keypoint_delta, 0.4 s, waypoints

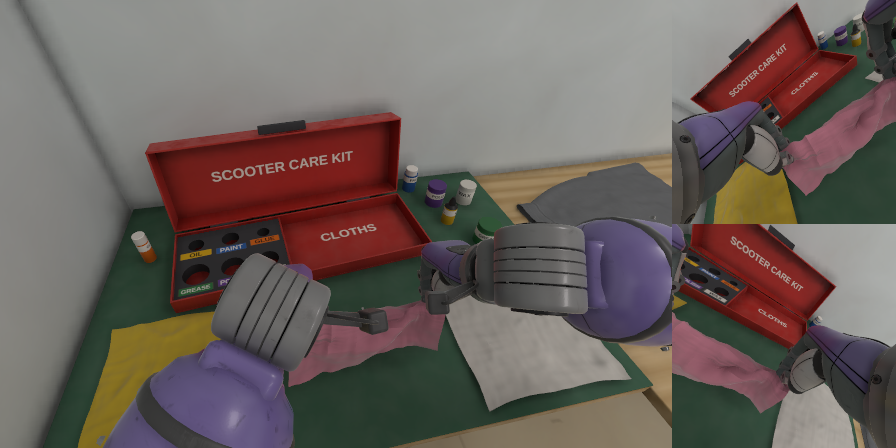R 142 414 285, 0 100 0, -14 0 99, 0, tips 12 49 120, 20 51 124, 4 54 124, -12 49 122. L -47 416 245, 0 100 -1, 14 -1 -99, 0, tips 17 -39 123, 22 -51 126, 9 -52 125, -13 -47 122. Base. Camera 550, 0 68 73, 100 0 0

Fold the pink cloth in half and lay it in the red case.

R500471501500501499500501499t508530481i499479489m501488495r500501500 L499471499500500503500500503t504462478i495528484m497512493r500500500
